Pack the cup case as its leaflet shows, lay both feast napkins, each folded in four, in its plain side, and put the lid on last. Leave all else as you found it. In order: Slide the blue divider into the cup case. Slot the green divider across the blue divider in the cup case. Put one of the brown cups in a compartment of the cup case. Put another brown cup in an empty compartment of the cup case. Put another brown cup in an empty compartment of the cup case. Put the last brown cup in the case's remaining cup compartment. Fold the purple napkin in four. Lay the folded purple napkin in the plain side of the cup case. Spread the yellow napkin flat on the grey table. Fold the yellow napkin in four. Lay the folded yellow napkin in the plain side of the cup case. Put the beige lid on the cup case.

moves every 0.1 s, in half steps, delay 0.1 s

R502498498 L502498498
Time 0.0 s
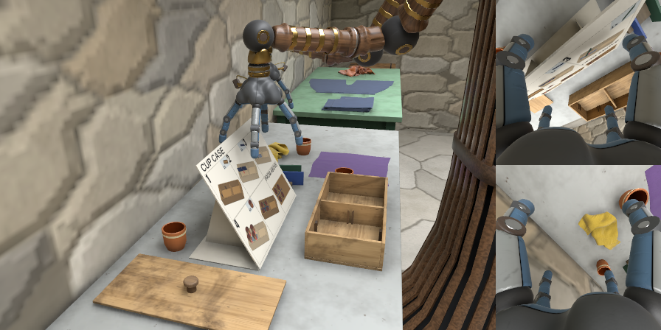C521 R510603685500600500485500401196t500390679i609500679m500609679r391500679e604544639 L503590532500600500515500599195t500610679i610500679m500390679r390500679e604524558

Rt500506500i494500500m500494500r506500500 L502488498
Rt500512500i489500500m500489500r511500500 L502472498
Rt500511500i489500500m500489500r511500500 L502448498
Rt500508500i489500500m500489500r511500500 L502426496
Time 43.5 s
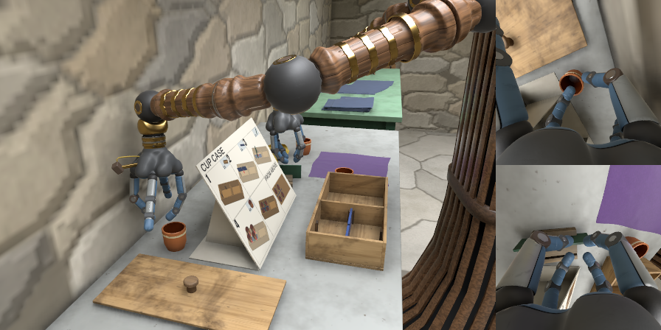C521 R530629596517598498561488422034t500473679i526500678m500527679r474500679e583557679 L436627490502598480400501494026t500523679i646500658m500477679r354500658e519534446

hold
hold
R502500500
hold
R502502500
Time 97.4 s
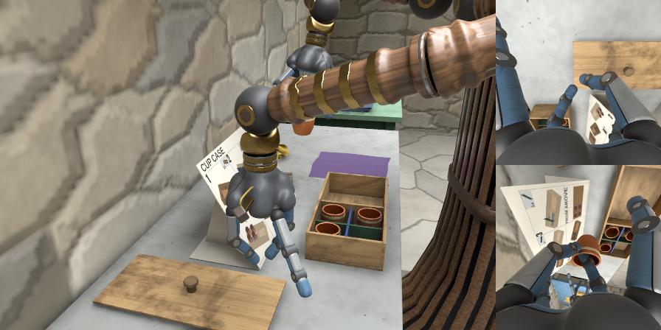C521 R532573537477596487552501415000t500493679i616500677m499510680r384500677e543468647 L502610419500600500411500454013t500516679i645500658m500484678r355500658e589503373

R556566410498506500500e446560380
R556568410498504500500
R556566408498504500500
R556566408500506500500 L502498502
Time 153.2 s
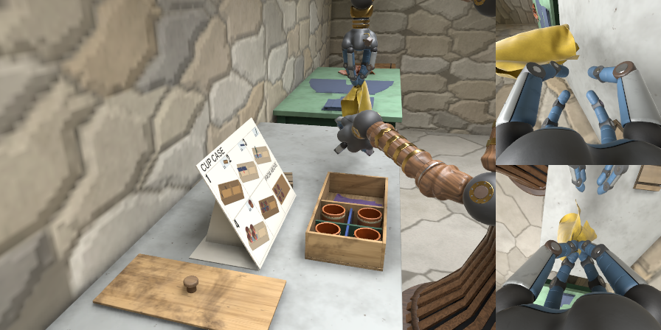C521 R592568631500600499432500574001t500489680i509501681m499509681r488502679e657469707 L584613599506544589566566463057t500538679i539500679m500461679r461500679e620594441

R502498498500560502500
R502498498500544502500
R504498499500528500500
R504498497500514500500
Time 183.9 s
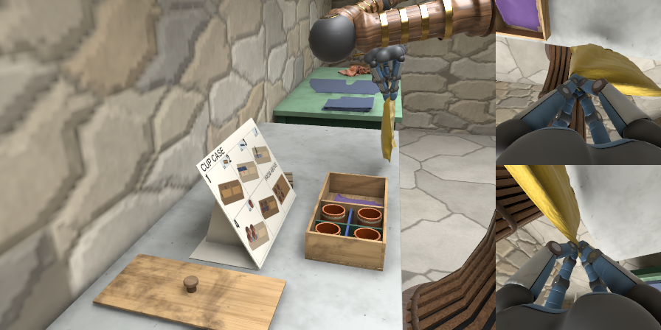C521 R626572641519598494506505600002t500489681i509502683m500511680r491499683e687487717 L609572586521598495443516581000t500507680i511502684m503489684r490495683e546519499

hold
hold
hold
hold
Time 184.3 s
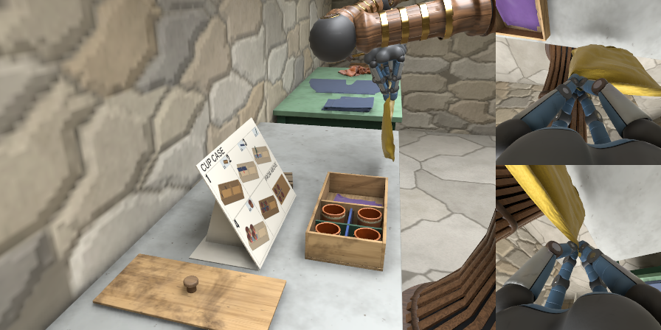C521 R626572641519598493506506600002t500489681i509502683m500511680r491499683e687487717 L609572586521598495444516581000t500507680i511502684m503489684r490495683e546519499

hold
hold
hold
hold
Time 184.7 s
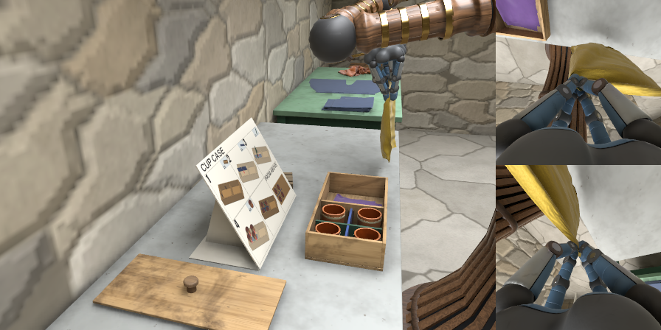C521 R626572641519598493506506600002t500489681i509502683m500511680r491499683e687487717 L609572586521598495444516581000t500507680i511502684m503489684r490495683e546519499

hold
hold
hold
hold
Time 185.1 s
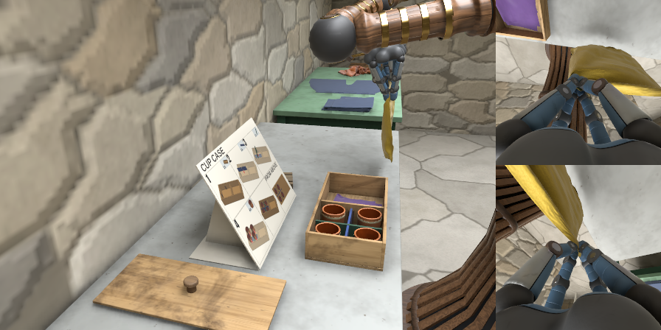C521 R626572641519598493506506600002t500489681i509502683m500511680r491499683e687487717 L609572586521598495444516581000t500507680i511502684m503489684r490495683e546519499

hold
hold
hold
hold
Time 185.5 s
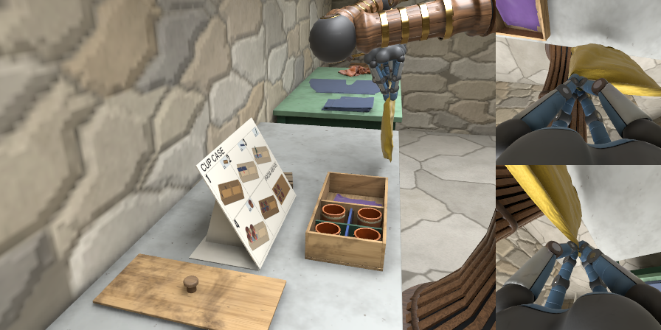C521 R626572641519598493506506600002t500489681i509502683m500511680r491499683e687487717 L609572586521598495444516581000t500507680i511502684m503489684r490495683e546519499

hold
R485500506502500500500 L484500500499500504500
R464500514 L463500508497500507500
R433504523502502502500 L432502519497500507500
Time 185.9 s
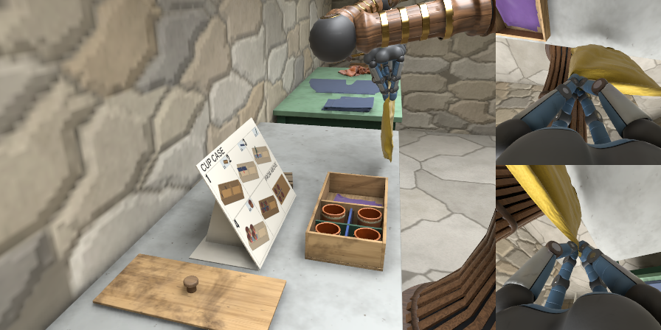C521 R625572641519598494506505600002t500489681i509502683m500511680r491499683e686487716 L608572586520598495444516581000t500507680i511502684m503489684r490495683e546519499

R406506533503502506500 L405504529499498508500e498486498
R389506540503500508500 L386504536502498510500e495478497
R383506541503500508500e436510490 L378504537504500512500e499480504
R381506543504500510500e435506488 L378504537504500512500e499486508
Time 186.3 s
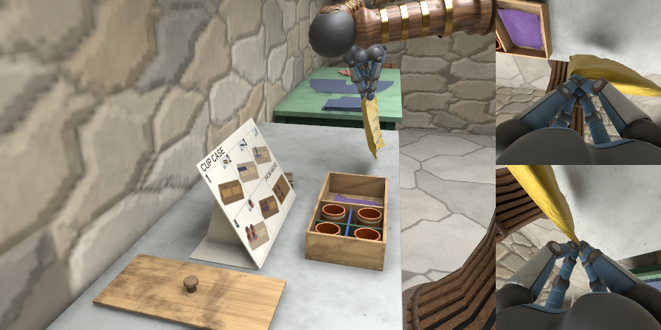C521 R606573648516599495506504600002t500489681i509502683m500511680r491499683e675488716 L589573593516599494443513581000t500507680i511502684m503489684r490495683e546516499

R379506543504500512500e433510484 L379502539502498512500e500484514
R379506543504500510500e435516486 L379502539502498512500e500480524
R379506543504500510500e428520481 L377504540504498514500e500480528
R379508543504500510500e430518479 L377504540504500514500e502488528
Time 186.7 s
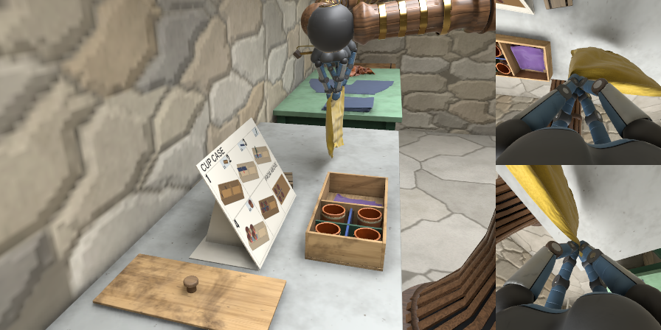C521 R579574657510599497506502600002t500489681i509502683m499511680r491499683e661490713 L563574603510599496443509581000t500507680i511502684m503489684r490494683e546512502

R381510543504500512500e429516475 L375504540504500514500e504488538
R383518543504500512500e429522471 L377512540504498512500e507492543
R391532539504500510500e426532469 L386526534504498510500e508502549
R421566528e441548473 L421560523501498508500e510522541
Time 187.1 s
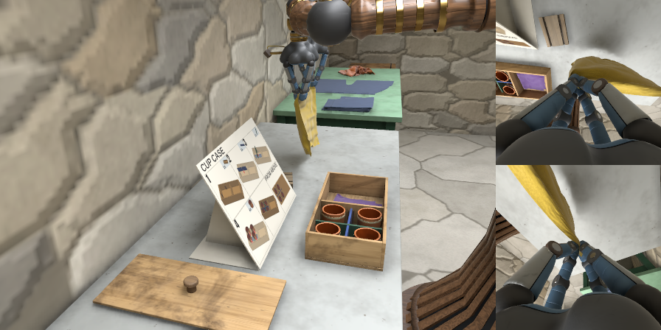C521 R552576666503600499505501600002t500489681i509502683m499511680r491499683e646493707 L536576612503600498442503582000t500507680i511502684m503489684r490494683e546510509

R463596512e465560483 L461590508501498508500e510544523
R521606495e504560501 L517600491e507556493
R570600481e535556517 L563596474e504560475
R591596474e550554521 L586590468e505560467
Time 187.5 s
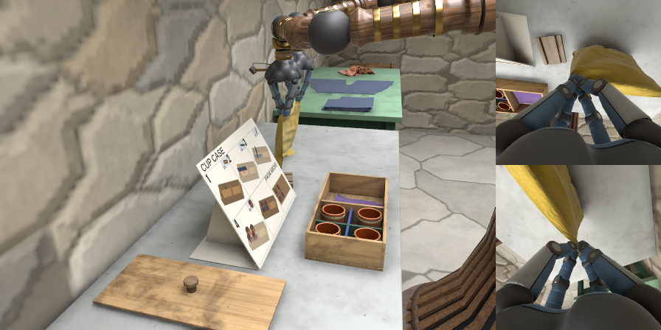C521 R543593669502600499505500600002t500489681i509502683m499511680r491499683e640503704 L527594615501600499442502582000t500507680i511502684m503489684r490494683e548518513

R595596471e549554519 L590590468e508558474
R595596471e549554515 L588590468e510556476
R595594471e549550513 L590590468
R599590470 L594586465
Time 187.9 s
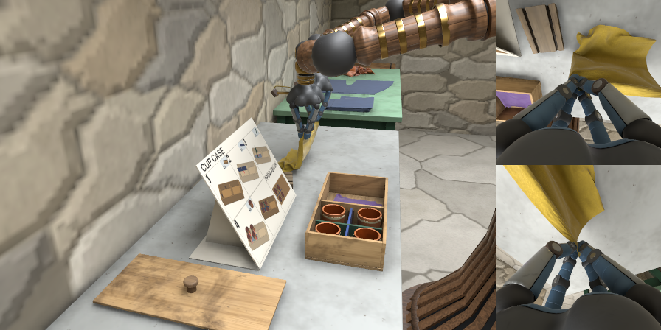C521 R560611664500600500505500600002t500489681i509502683m499511680r491499683e651513709 L543611610499600499442500582000t500507680i511502684m503489684r490494683e549530506

R603584470 L598580465
R606580467e556548507 L600576464
R606574467e551542504 L600570466
R602560468e553538504 L598556466
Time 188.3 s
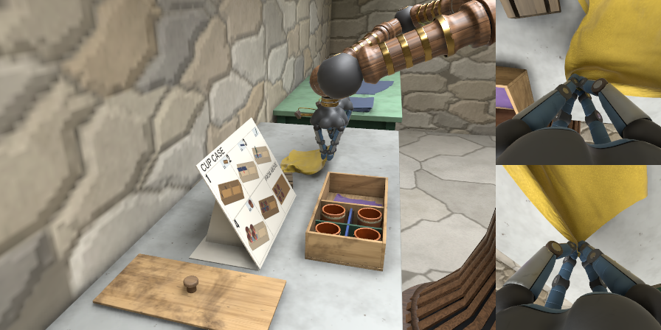C521 R583631657500600500505500600002t500489681i509502683m499511680r491499683e664523711 L567632603499600500442500582000t500507680i511502684m503489684r490494683e553542501

R599546470e553530504 L594542465
R599536470e553524504 L592530465
R597530471e553522502 L590526468
R585524473e547518501 L581520471
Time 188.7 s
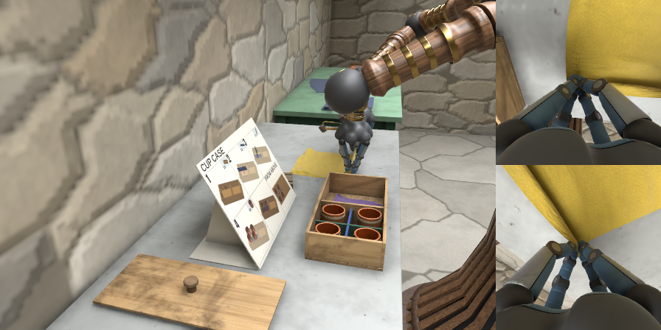C521 R604641651500600500505500600002t500489681i509502683m500510680r490499683e676529713 L587642596499600500442500582000t500507680i511502684m503489684r490494683e557551499

R574518478e540514500 L567514475
R558516483e530512499 L553512480
R544512485e520510499 L538510484
R525508492e510506498 L519506489
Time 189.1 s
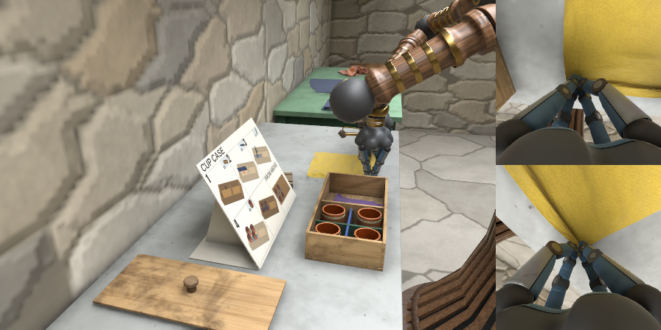C521 R619645646500600500505500600002t500489681i509502683m499510680r491499683e686532713 L603645592499600500442500582000t500507680i511502684m503489684r490494683e560556499

R512506496e500504498 L507502493
L501502496
hold
R502498498500500500500 L502498498500500500500
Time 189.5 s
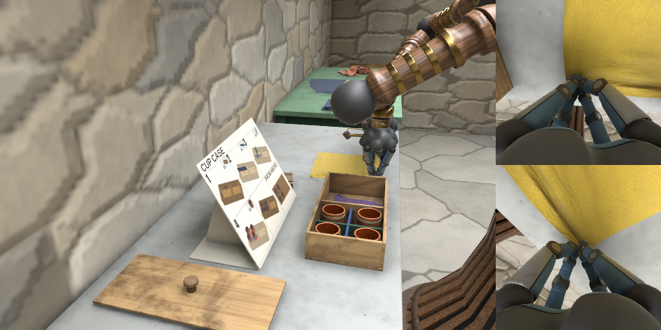C521 R621645645500600500505500600002t500489681i509502683m499510680r491499683e687532713 L605646591499600500442500582000t500507680i511502684m503489684r490494683e560557499

hold
hold
hold
hold
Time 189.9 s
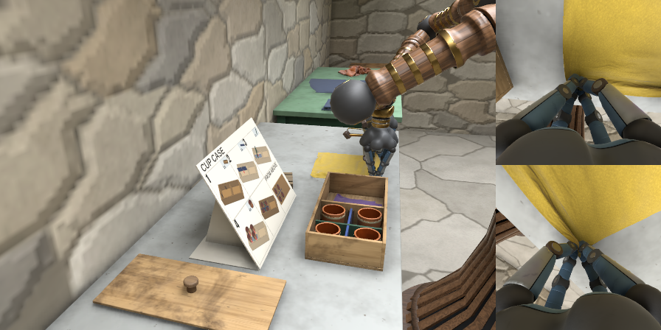C521 R621645645500600500506500600002t500489681i509502683m499510680r491499683e688532713 L605645591500600500442500582000t500507680i511502684m503489684r490494683e560557499

R502498498 L502498498
hold
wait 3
Rt500526482i460498472m501465473r538501472 Lt500475482i454498469m497545469r541505470
Rt500506494i480498485m501484486r517501487 Lt500494493i476498484m497524484r520504485
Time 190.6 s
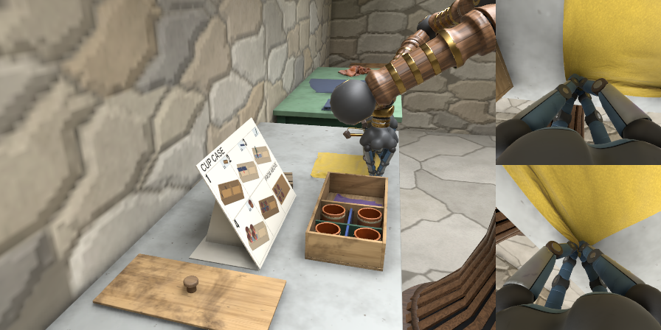C521 R621645645500600500505500600002t500489680i509502683m499510680r491499683e688532713 L606645591500600500442500582000t500507680i511502684m503489684r490494683e560557499

Rt500489497i509498494m501511497r491501495 Lt500515499i507498494m497491496r491504494
Rt500486498i522499497m501523502r478502497 Lt500520500i520497495m497485494r479504497
Rt500480500i525499499m500524501r475502498 Lt500523501i523496496m497476496r475505500
Ri520500500m500516501r481501500 Li520498498m499480498r481503500
